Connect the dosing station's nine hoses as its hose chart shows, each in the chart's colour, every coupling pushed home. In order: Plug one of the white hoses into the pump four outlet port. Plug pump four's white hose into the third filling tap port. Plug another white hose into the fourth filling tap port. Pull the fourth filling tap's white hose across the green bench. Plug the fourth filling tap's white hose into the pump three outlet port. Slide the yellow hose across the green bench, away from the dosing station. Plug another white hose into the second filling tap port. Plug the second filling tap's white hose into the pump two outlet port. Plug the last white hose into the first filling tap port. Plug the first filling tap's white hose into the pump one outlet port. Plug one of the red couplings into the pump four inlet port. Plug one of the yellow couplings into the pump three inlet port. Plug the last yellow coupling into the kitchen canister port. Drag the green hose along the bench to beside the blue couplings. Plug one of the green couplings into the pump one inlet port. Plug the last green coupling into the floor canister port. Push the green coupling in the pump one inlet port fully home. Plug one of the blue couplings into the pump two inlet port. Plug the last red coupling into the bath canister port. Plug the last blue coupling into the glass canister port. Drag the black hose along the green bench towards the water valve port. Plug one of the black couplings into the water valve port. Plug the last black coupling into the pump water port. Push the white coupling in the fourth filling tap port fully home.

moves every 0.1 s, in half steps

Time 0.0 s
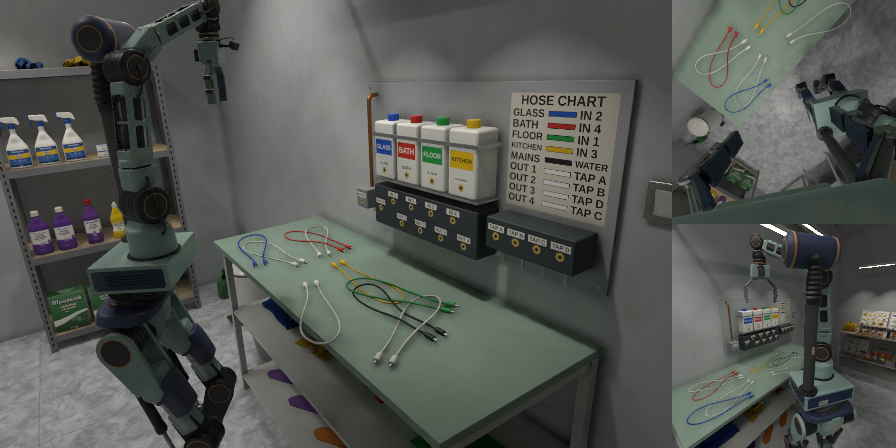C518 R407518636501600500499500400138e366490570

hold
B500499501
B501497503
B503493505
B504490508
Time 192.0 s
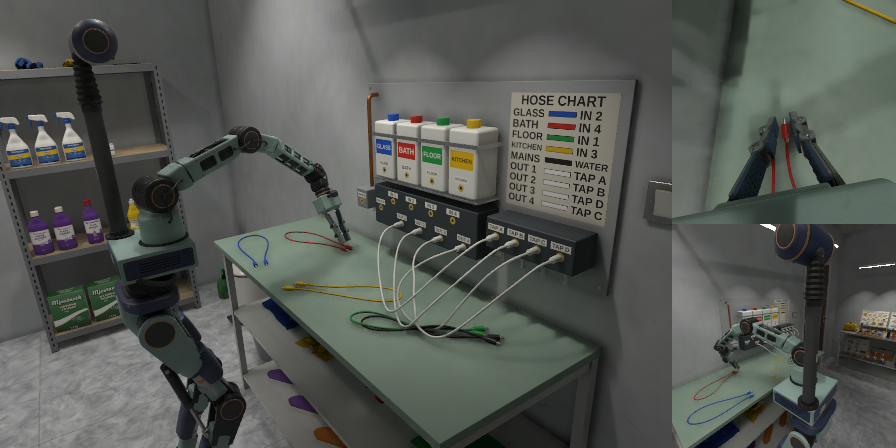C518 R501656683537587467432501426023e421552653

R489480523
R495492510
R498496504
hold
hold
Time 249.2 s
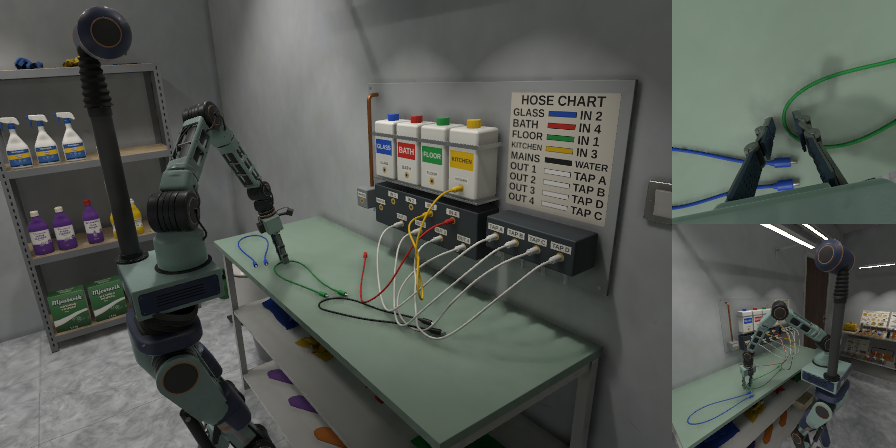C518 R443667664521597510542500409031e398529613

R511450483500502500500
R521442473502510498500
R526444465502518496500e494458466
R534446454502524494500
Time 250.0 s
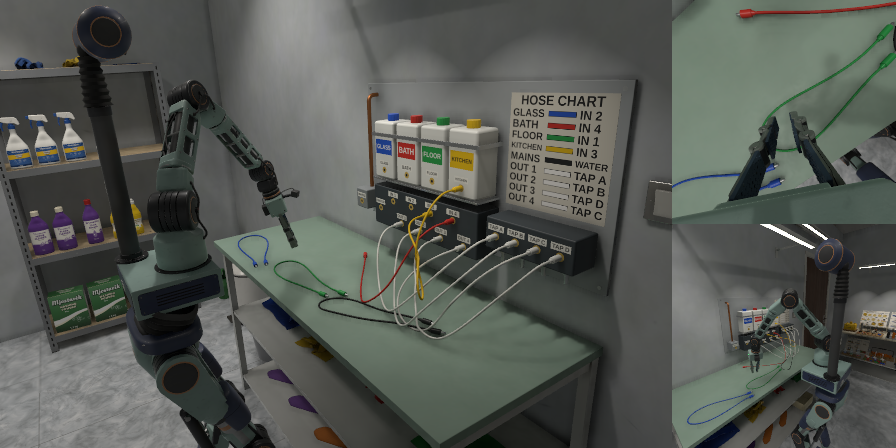C518 R456643646531595505512501401023e394512599

R554464425498536492500
R556474425498536492500
R558480423498534492500
R558486423498534490500
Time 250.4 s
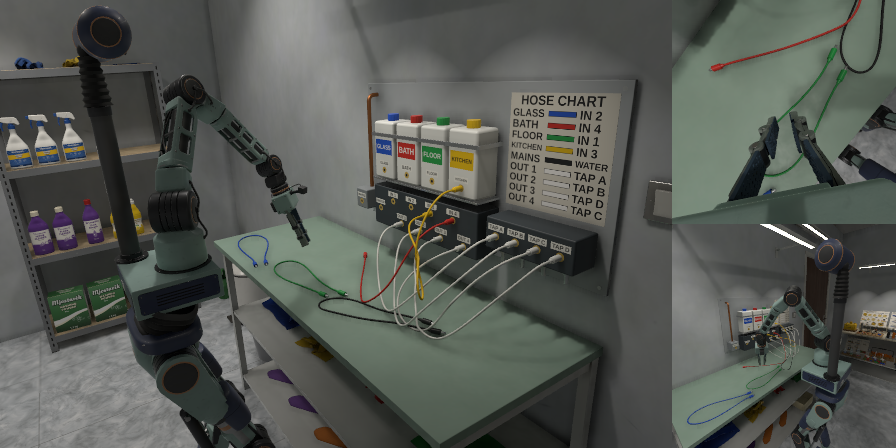C518 R469637629536593495486501401023e393510596

R556494423498536490500
R556504423496536492500
R558512421496534492500
R558518421496534492500
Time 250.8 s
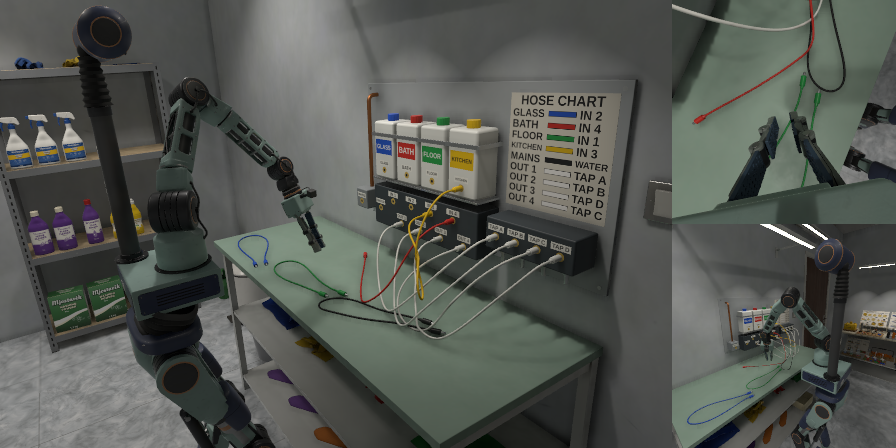C518 R481637611538591484460500408023e396512599

R554526425496534492500
R551536431496534492500
R545544438496532492500
R536546452496526494500
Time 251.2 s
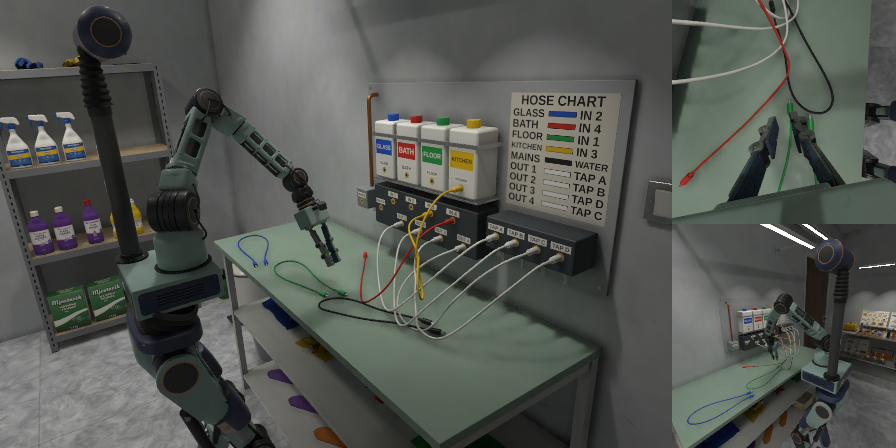C518 R492645596537588471438500422023e404522607

R524546465496522496500
R515544477498514498500
R507538488
R504520496500500498500
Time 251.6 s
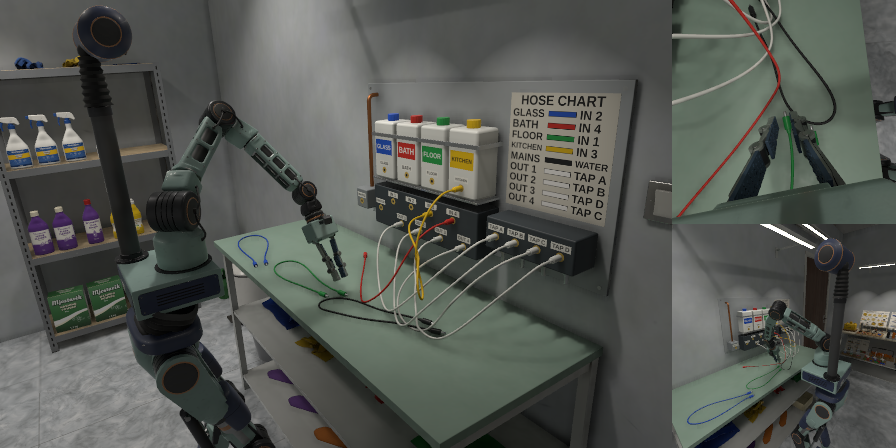C518 R496653590535587465430500429023e410531613

hold
hold
hold
R500518498500502500500
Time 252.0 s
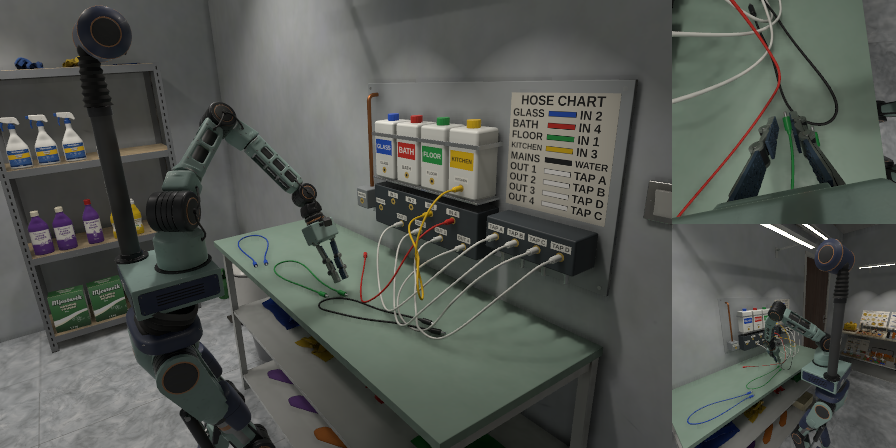C518 R496655590536587465430500429023e410531613

R500536498
R500540500500502500500
R500536500500502500500
R498530498
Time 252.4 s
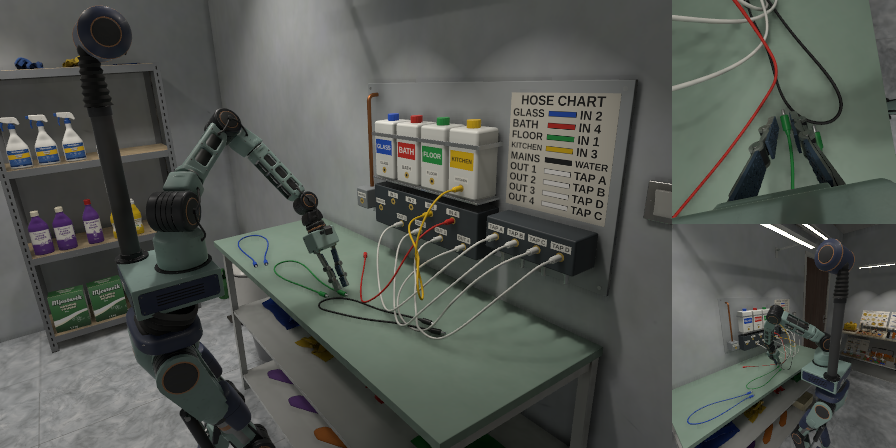C518 R496663590535587464429500430023e413537616

R500522500
R500510500
hold
hold
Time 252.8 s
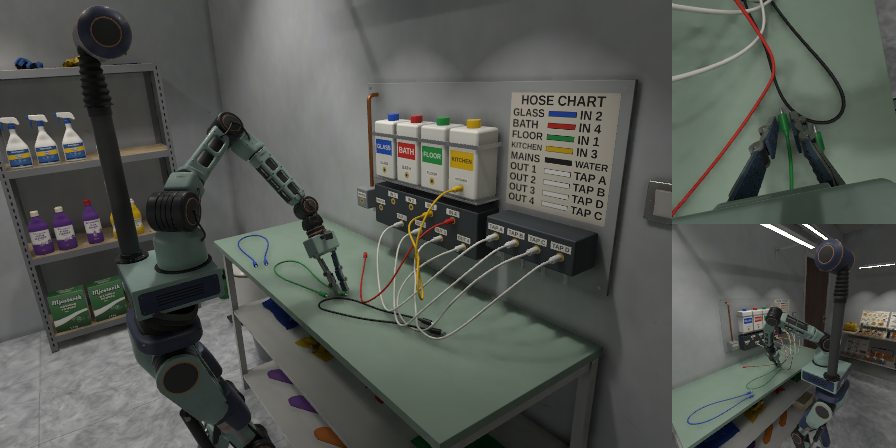C518 R496666590535587464428500430023e414539617

R500500500500500500492
hold
hold
hold
R500502500
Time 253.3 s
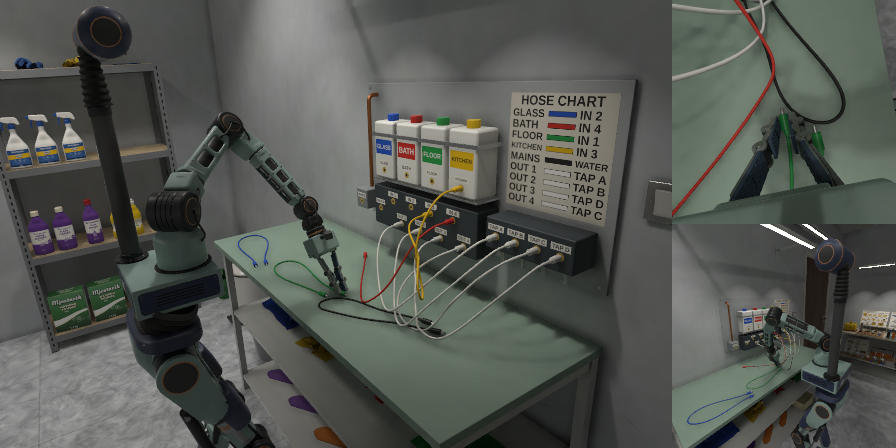C518 R496666590535587464428500430016e414539617

R500512500
R500524500
R500522500
R500516500500500502492
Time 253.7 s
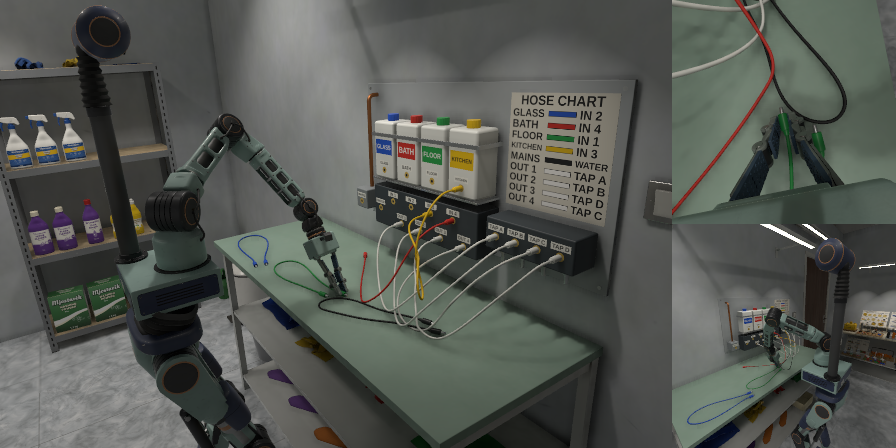C518 R496667590535586464428500430016e414541618

R500516500500500502492
R500516500500500500492
hold
hold
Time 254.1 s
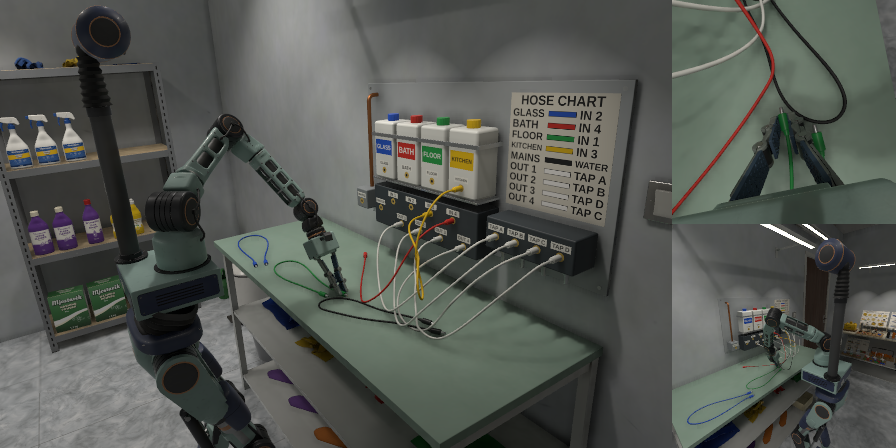C518 R496667590535586464428500430015e414541618

hold
R500490506500498502500
R499462516502496502500
R496440536502490502500
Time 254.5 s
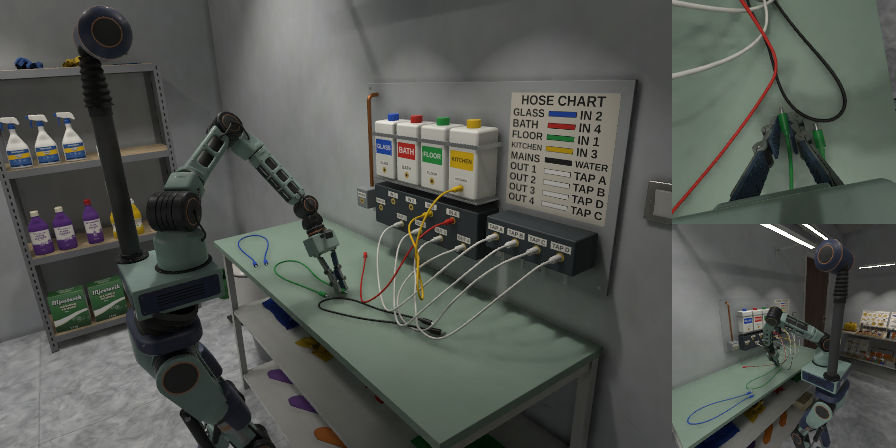C518 R496664592535587465430500429015e412538616

R493436560502484502500
R496438576500480502500
R498438580500476502500
R504432574500472500500
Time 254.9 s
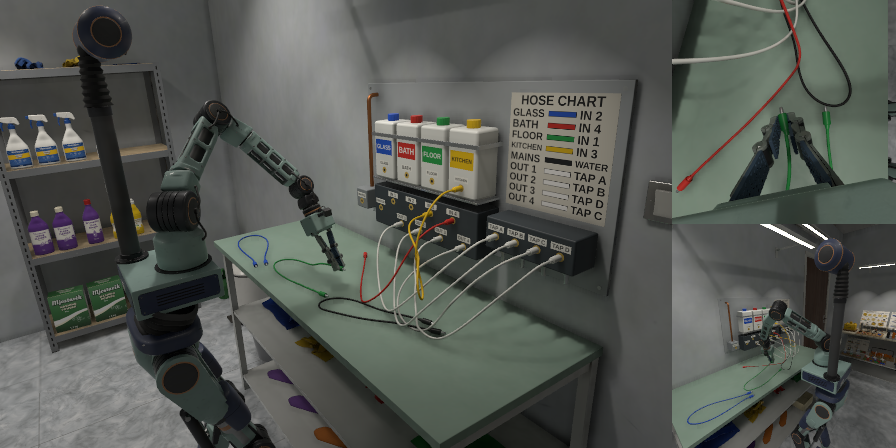C518 R495649607539588472441500419015e405529613

R507424564500470500500
R511416556502466502500
R512414545500466500500
R516416539500466500500
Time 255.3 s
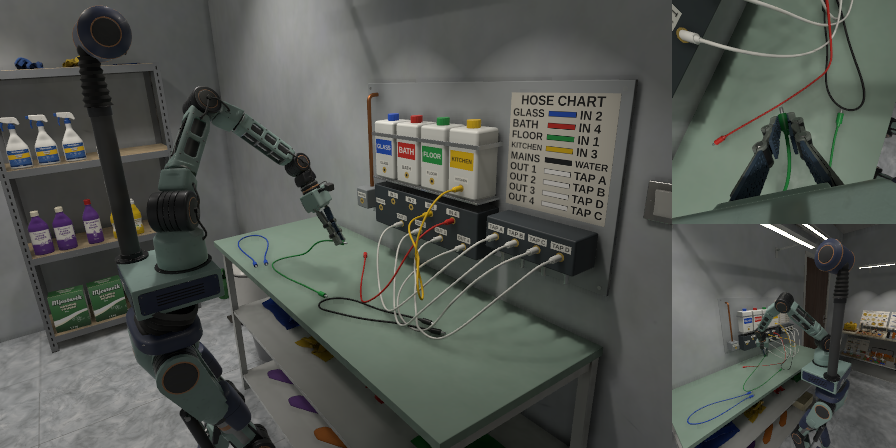C518 R497631619544588482463500407015e401518604

R516420537500466500500
R520426531500466500500
R521432527500464500500
R525442525502464500500
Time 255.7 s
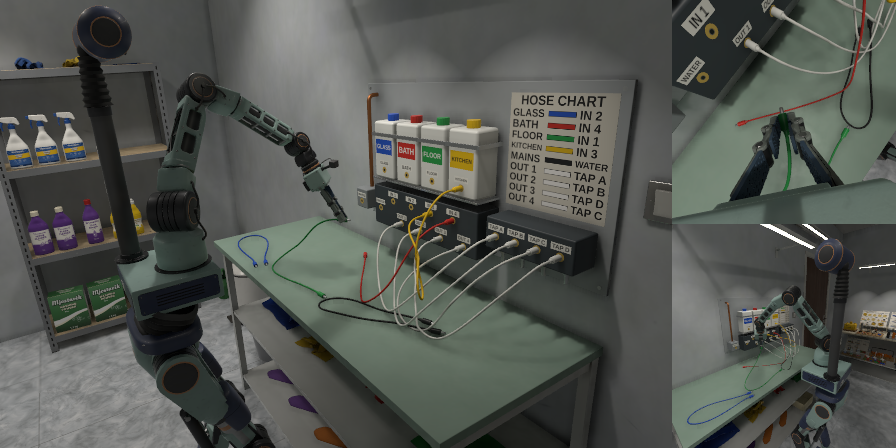C518 R501615626547588494489499401015e403508593

R531448518502464500500
R537458510500466500500
R540462504500466500500
R544466498502464500500
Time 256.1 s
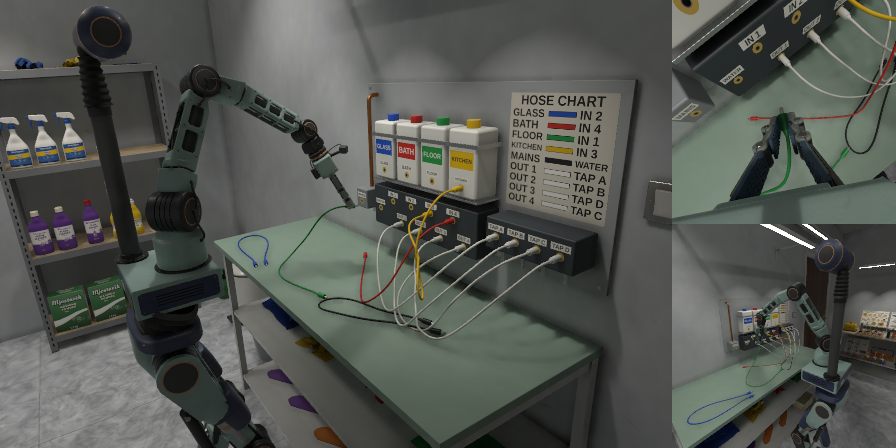C518 R509605629547588506515499401015e410503583

R550468494502464500500
R556472491502466500500
R560476493502466500500
R564482497500468500500
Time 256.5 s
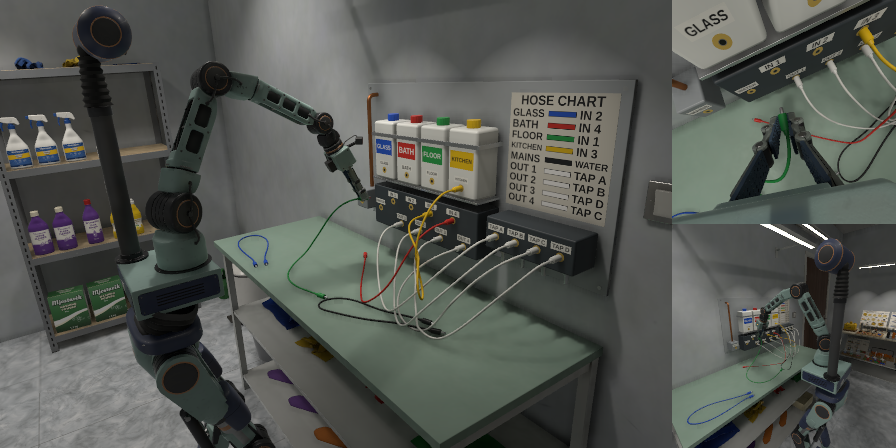C518 R521599627543588519540500409015e420502574

R564494505500474500500
R555518513502486500500
R543536518502494498500
R527540517
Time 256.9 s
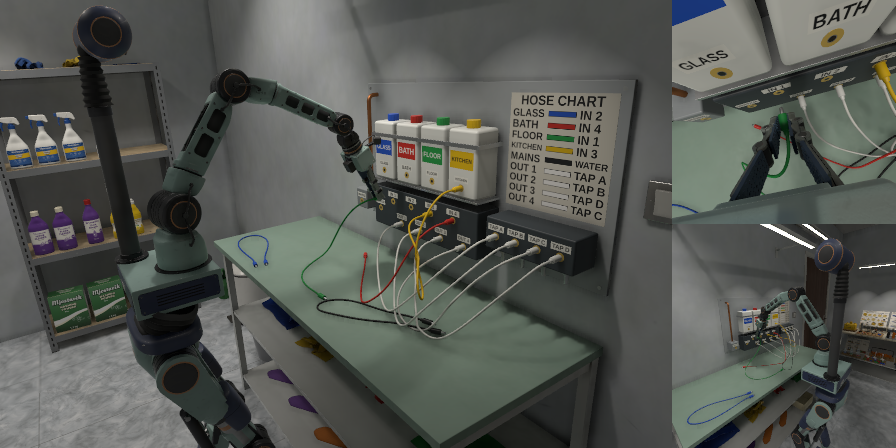C518 R533602629540588524552500414015e432507575

R517532511
R508518504
hold
hold
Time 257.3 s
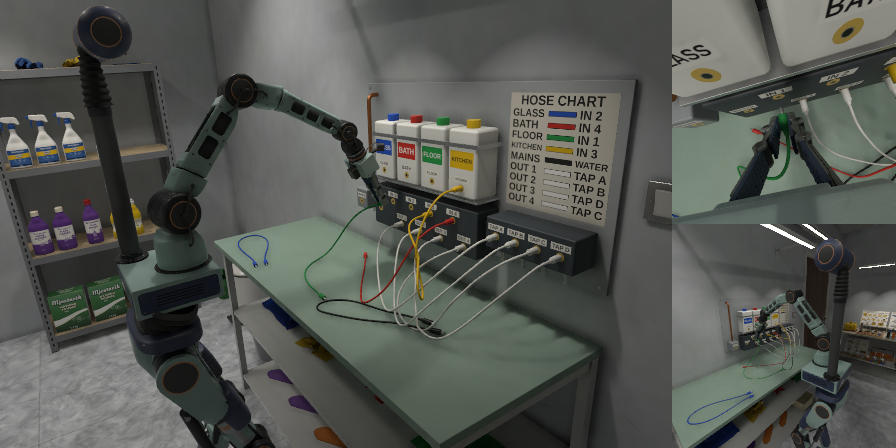C518 R535606631541588525552500414015e435510577

hold
R504502504
R510502507500500498500
R514502507
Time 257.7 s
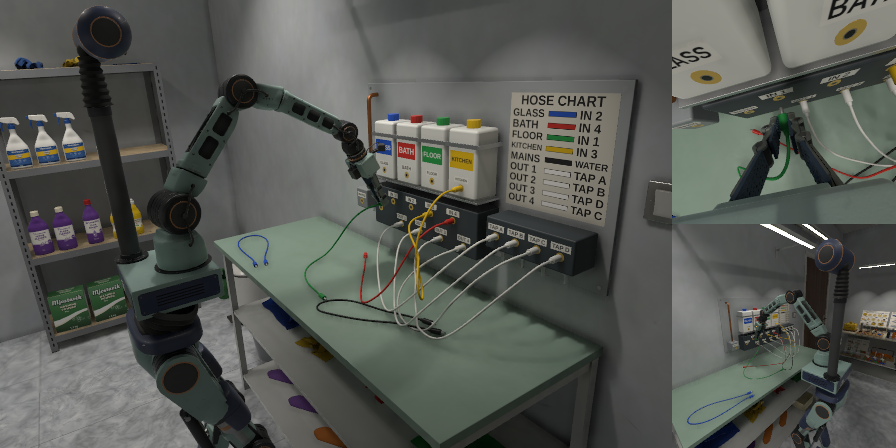C518 R536607631541588525552500414015e435511577

R516498507
R516500507
R514500509
hold
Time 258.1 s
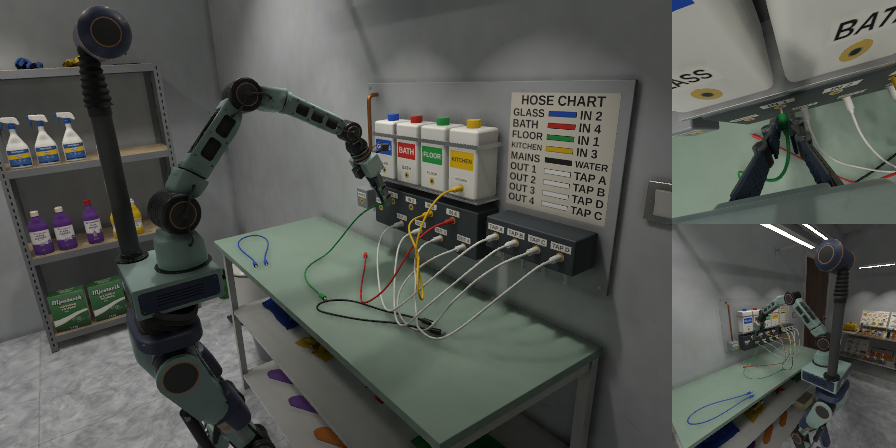C518 R540607633542587525552499414015e438513579

hold
hold
hold
R512498505498500500500
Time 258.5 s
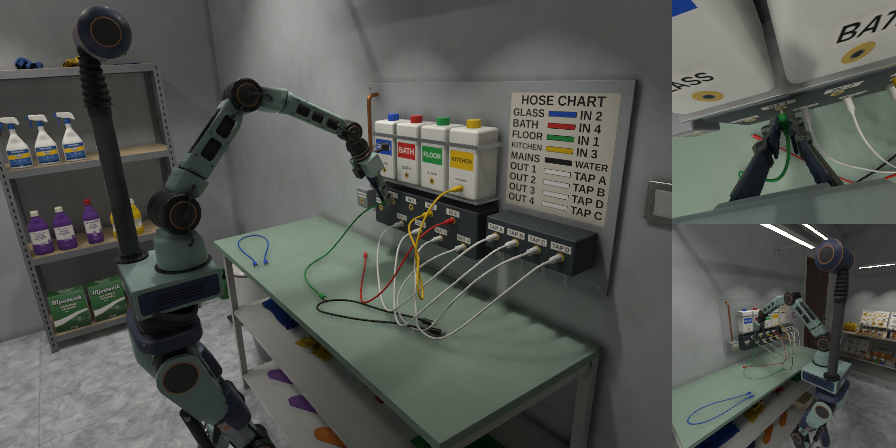C518 R540607633542587525552499414015e438513579

R521498511498500502500
R521498513
R519498511
R518500509504500494500
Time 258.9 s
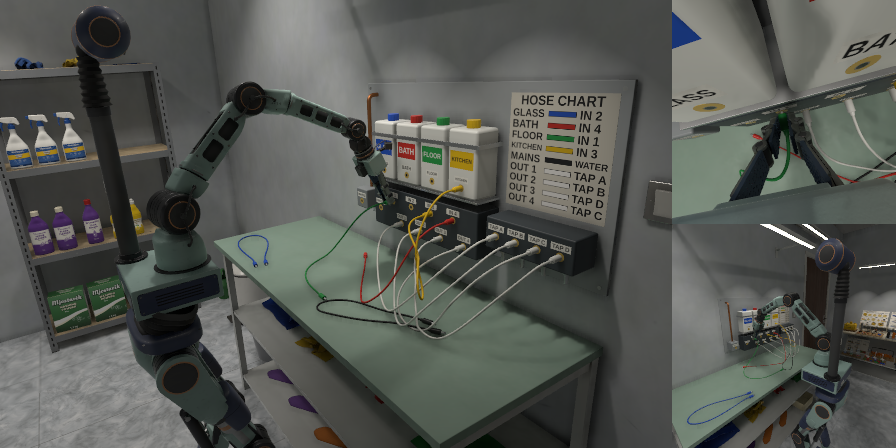C518 R541606634539589523552499414015e440516581

R518500509506500492500
R516502509505500490500
R512500507504502492500
R512498507502502496500
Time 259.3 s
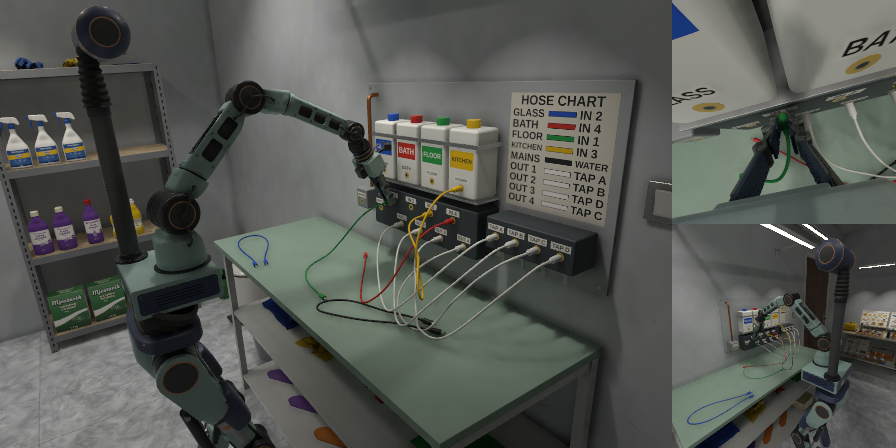C518 R542607635543587525551499414015e439515580

R512498505500500500500
R502498500498500502500
R492498494498500502500
R490498493
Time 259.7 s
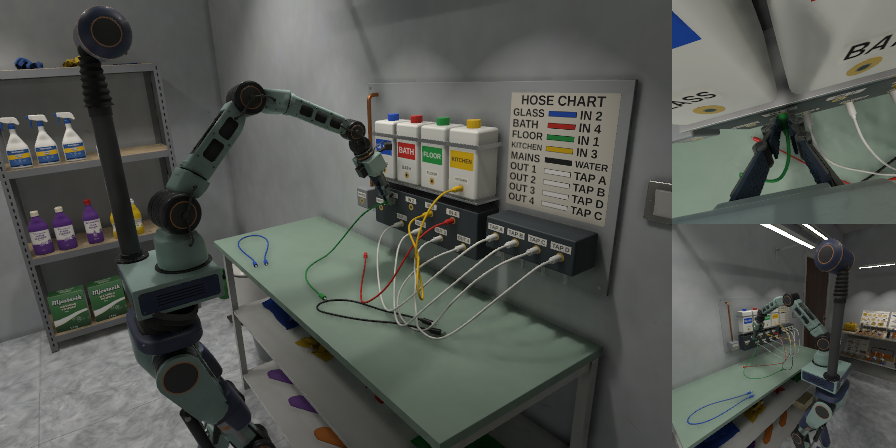C518 R542607635542588524551499414015e439515580

hold
hold
hold
R496496496494500508500
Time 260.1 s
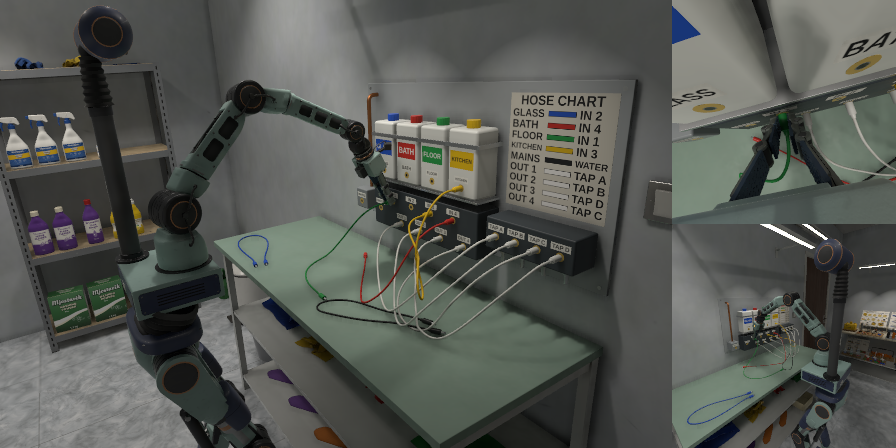C518 R542607635541588524552499414015e439514580

R500496500493500514500
R504498502493500510500
R506500502496500504500
R506500504502500498500
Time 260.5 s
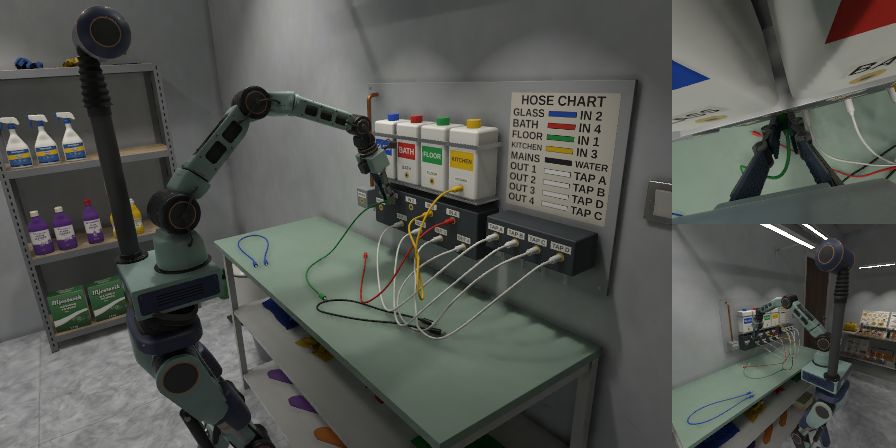C518 R542606635535592520552499414015e443519582

R506502504506500492500
R508504504507500488500
R508504506507500488500
R510504505505500490500
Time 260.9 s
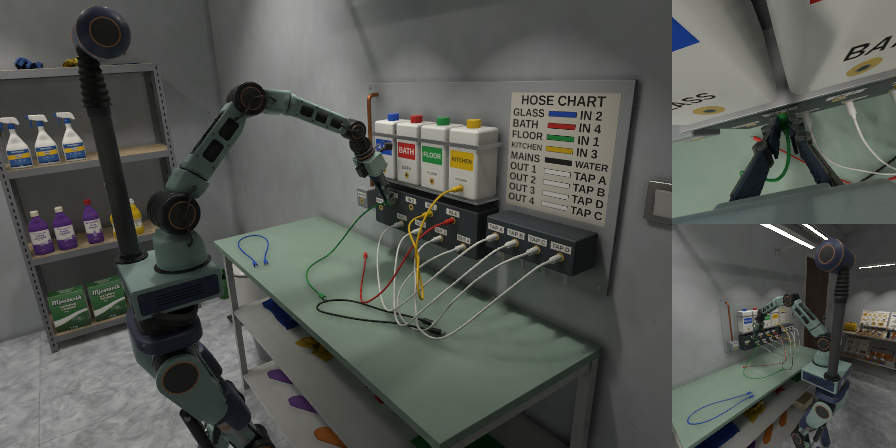C518 R542607635541588524552499414015e440516580

R510502505504500492500
R510500505502500498500
R510500505498500504500
R500498500496500506500
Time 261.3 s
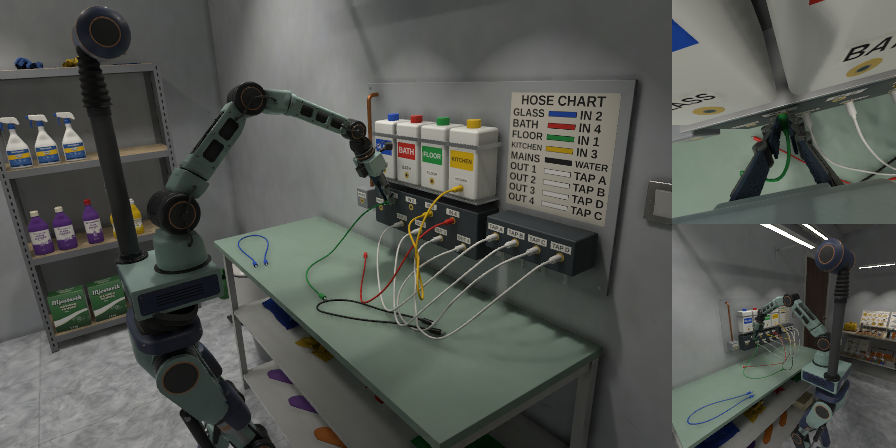C518 R542607635540589524552499414015e440516580

R490498493496500504500
R488498491
hold
R490498493
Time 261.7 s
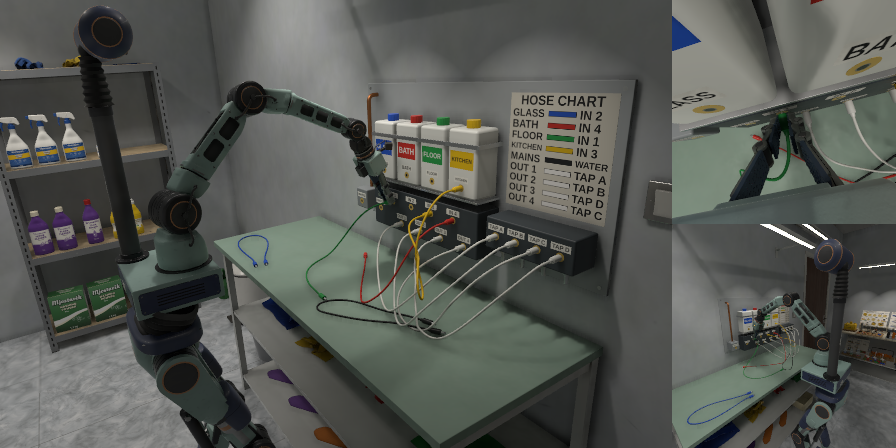C518 R541607634540589523552499414015e440515580

hold
R492500494
R500500500
R506500504
R510500505498500502500
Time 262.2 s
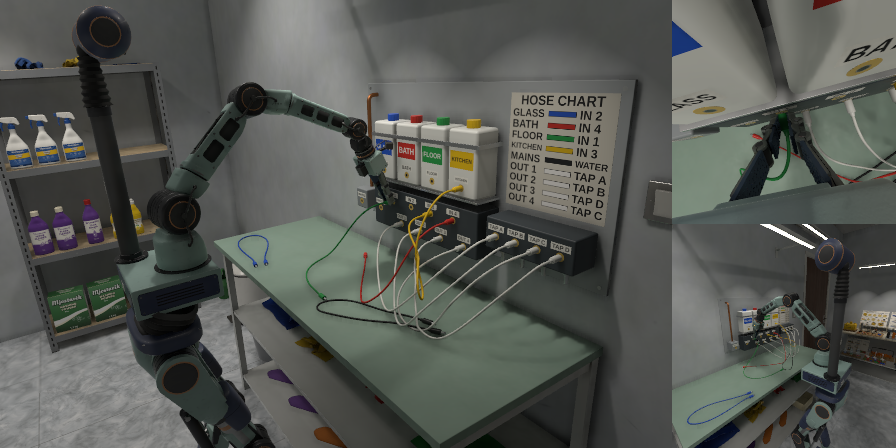C518 R542606634538590522552499414015e441516581

R510500505
R506500504
R500500500
hold
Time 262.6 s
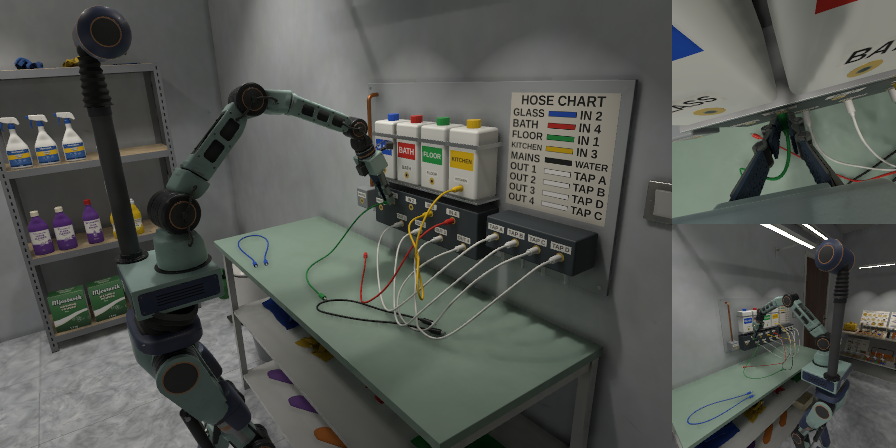C518 R542606634538590522552499414015e441516581

R500500500
hold
hold
R500500500500500500510
R500500500500500500508
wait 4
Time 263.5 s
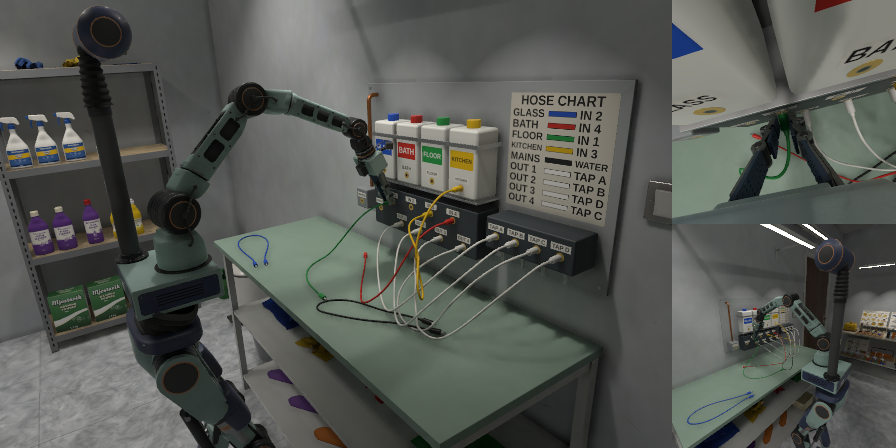C518 R542606634539590522552499414022e440516581

hold
hold
R492490494
R475472483502500500500
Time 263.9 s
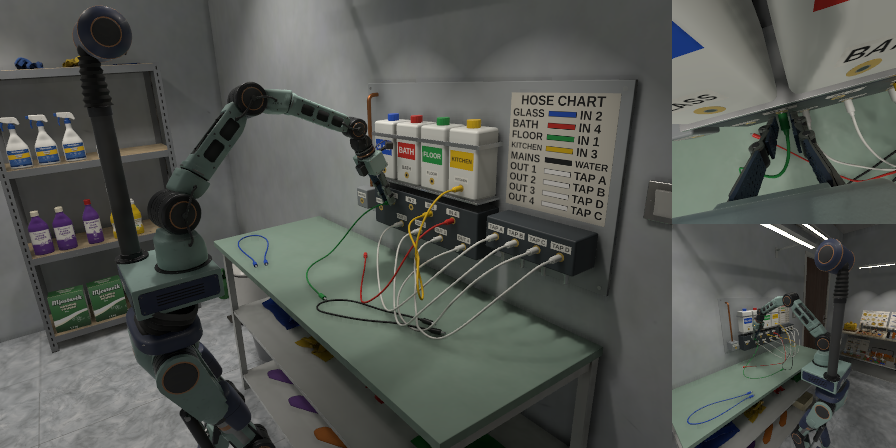C518 R541606634538590522552499414023e440515580

R461468472502506500500
R456482468500514502500
R458502468500522502500
R456518464500530500500
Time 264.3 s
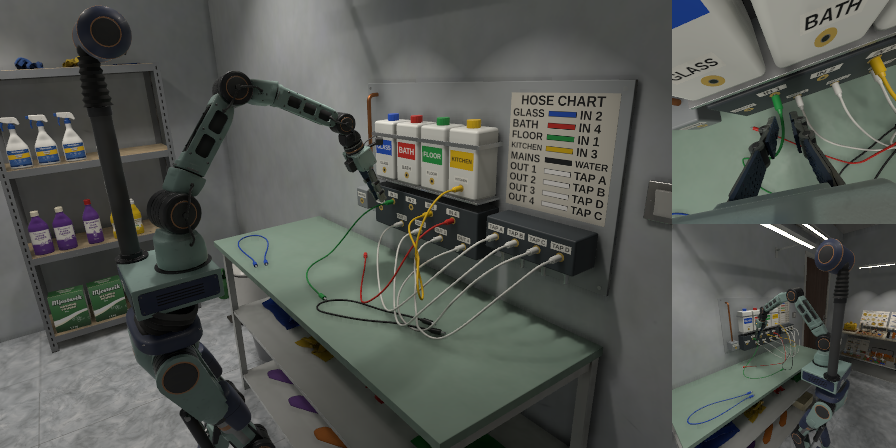C518 R532602628540589520543500410023e431508577

R454528462500534498500
R454534462498536498500
R456538462498536500500e454500532
R456540464500536500500
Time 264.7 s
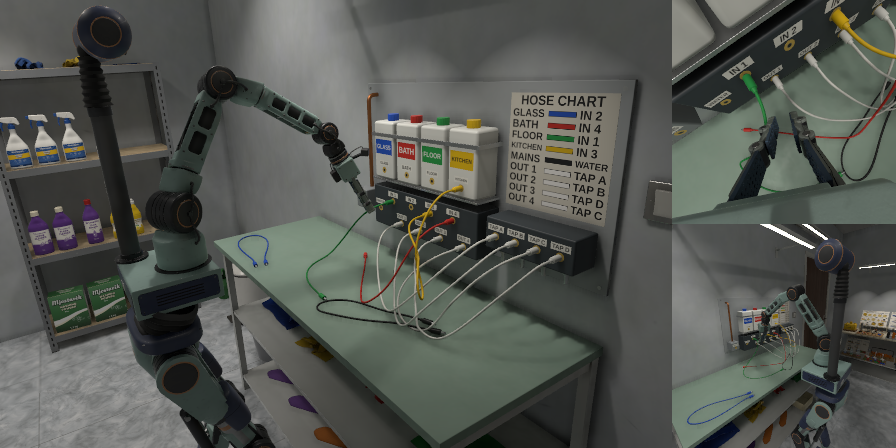C518 R522609619545589509518500402023e420505581

R456540464498536500500
R456542464498536500500
R456542466498536500500
R458542466498536498500
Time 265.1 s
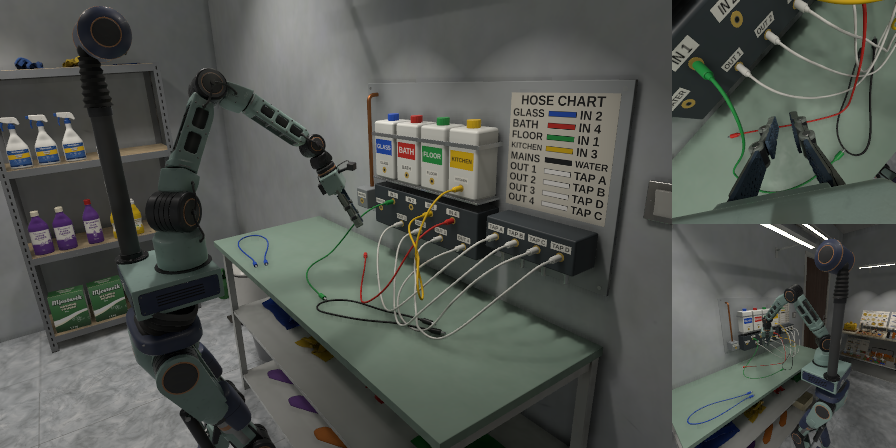C518 R512618612546588496491501400023e411507588

R456542464498538498500
R456542466498536500500
R456542466498536500500
R456542464498536500500
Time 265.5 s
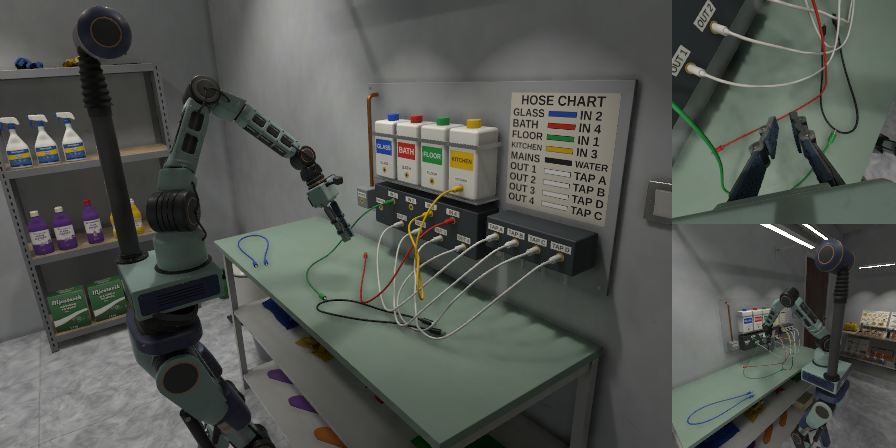C518 R503627604544588483464500407023e404512598

R454542466498536500500
R456542466498536498500
R456544466498536498500
R456544468498536500500
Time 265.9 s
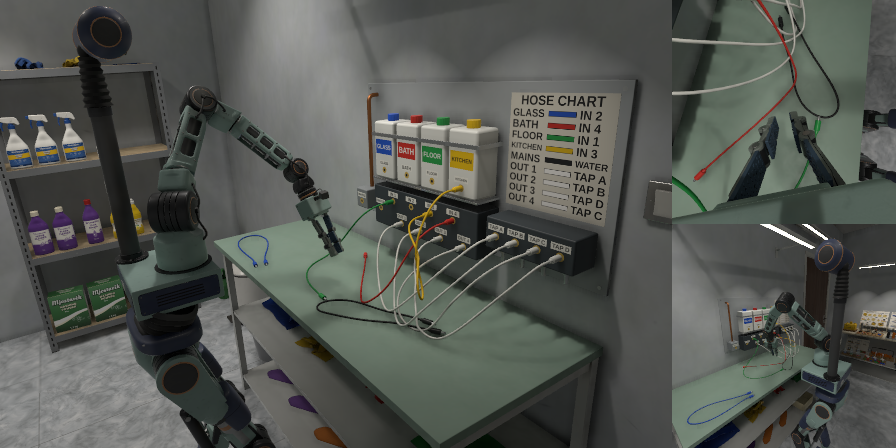C518 R493636597539587471440500420023e398519606

R456546468498536500500
R458548470500536500500
R463544474500534500500
R469542476498530500500
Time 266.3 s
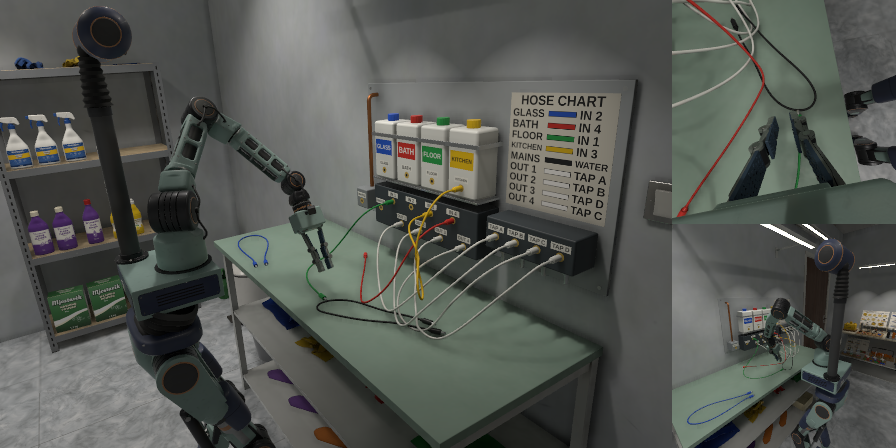C518 R484646590530587461421500439023e397528613

R475540483498522500500
R483540489500512500500
R492530494
hold
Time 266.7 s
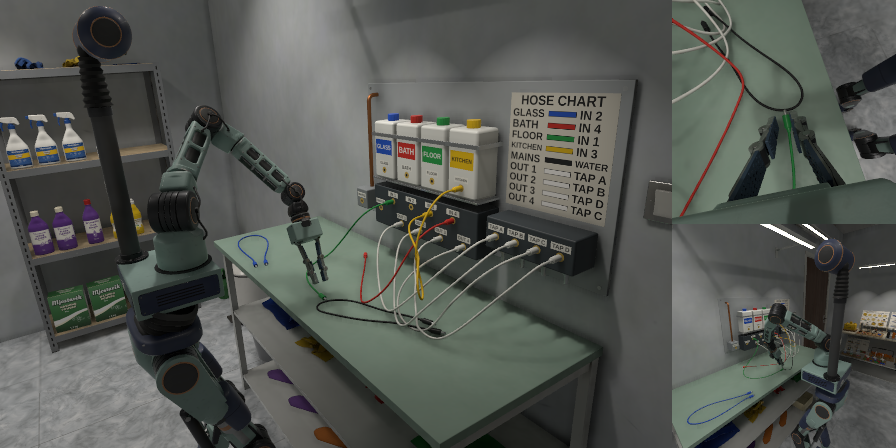C518 R480654587526587457414500448023e398534617

hold
hold
R502518496500504502500
R504536494500508502500
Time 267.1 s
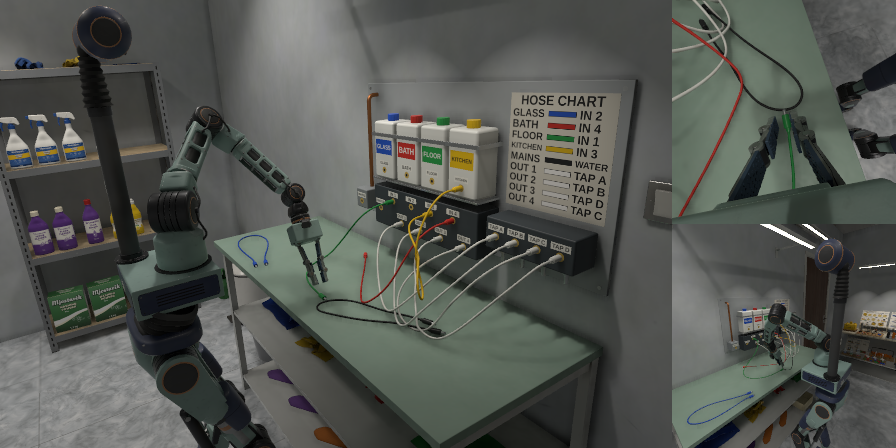C518 R480656587525587457414500449023e399535617

R504542496500506500500
R502536498500504500500
R500530498
R500522500
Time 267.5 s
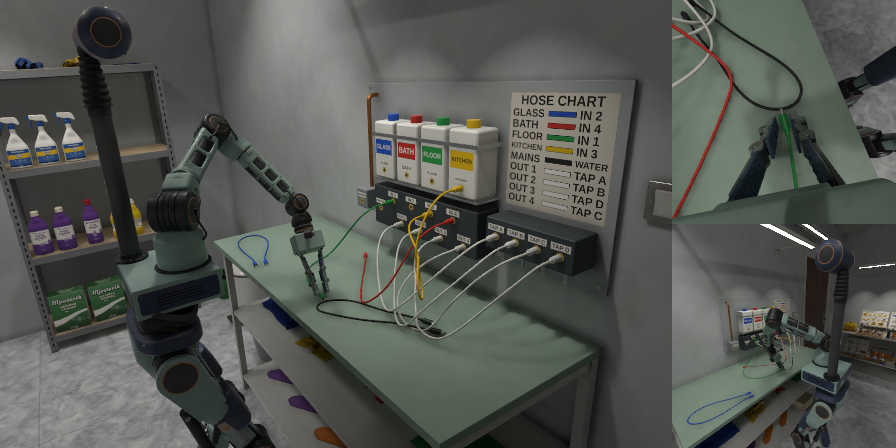C518 R481664586523587456412499452023e403541620

R498512500
hold
hold
R500500500500500500492
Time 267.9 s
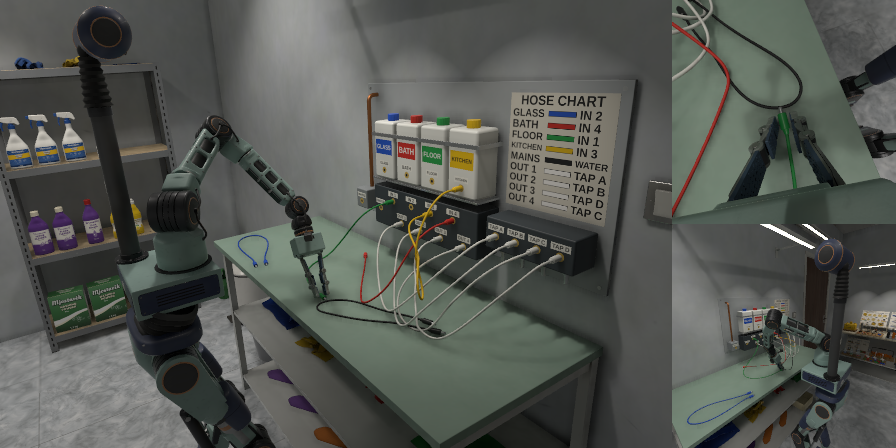C518 R481666586523587456412500452022e403542620

hold
hold
hold
hold
R500512500
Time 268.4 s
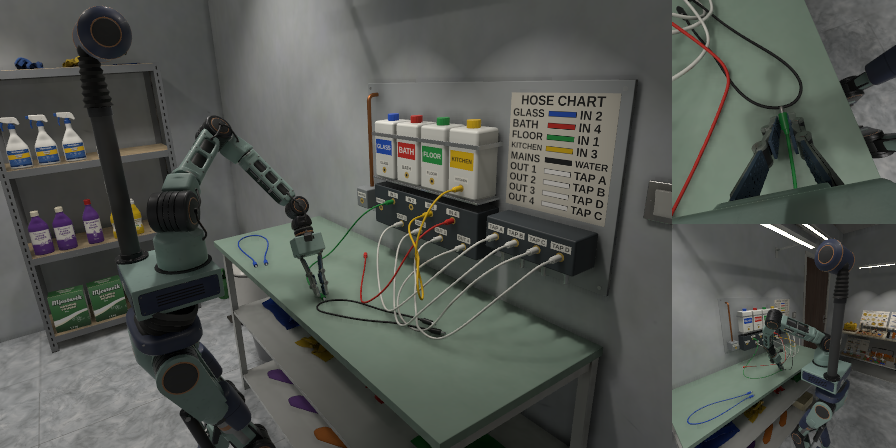C518 R481666586523587456412499452016e403542620

R500522500
R502520500
R502516500500500500492
R502516500500500500492
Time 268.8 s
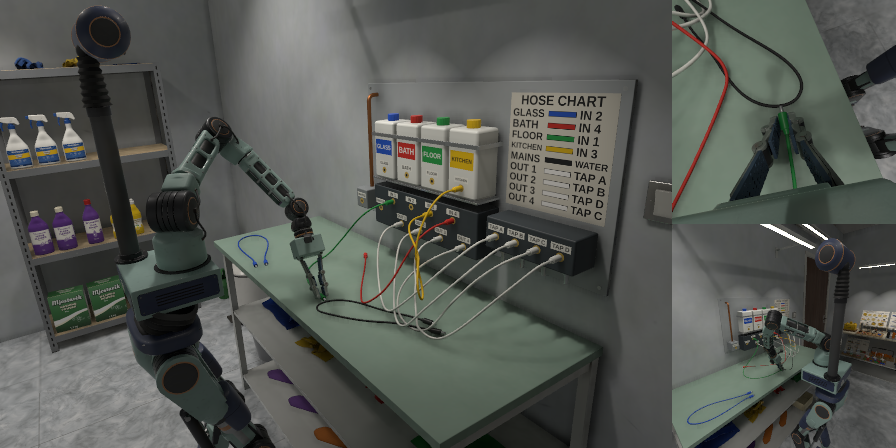C518 R480667586524587456412500452015e404543621

R502516500500500502492
hold
hold
hold
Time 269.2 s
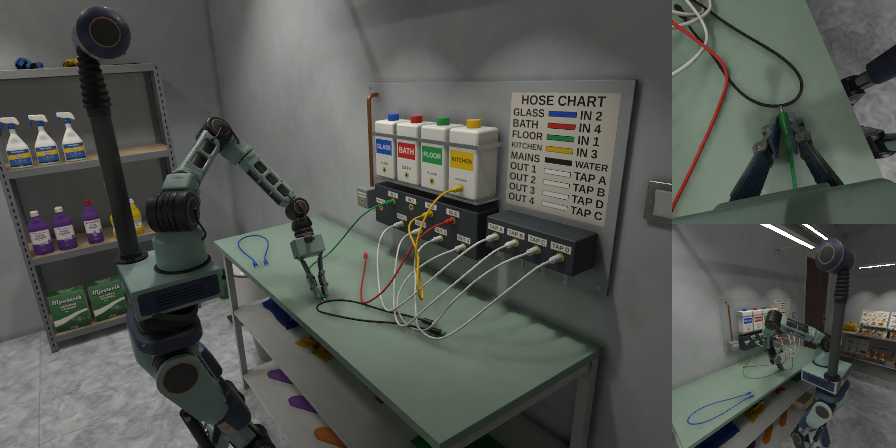C518 R481667586523587456412500452015e404543621

R498490496502496500500
R494464492504494502500
R489440485510488505500
R487432479514480509500
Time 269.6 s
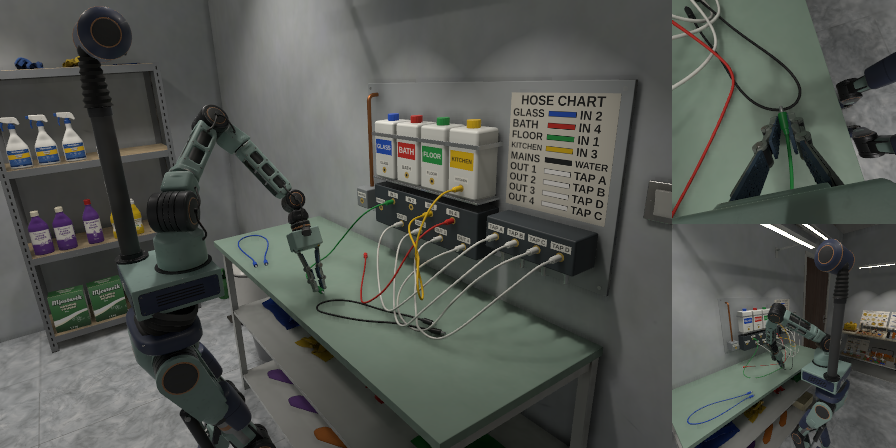C518 R479658584524590463416500446015e403533616

R487428473517474513500
R485422471515472515500
R486420469515470515500
R492420466515470515500
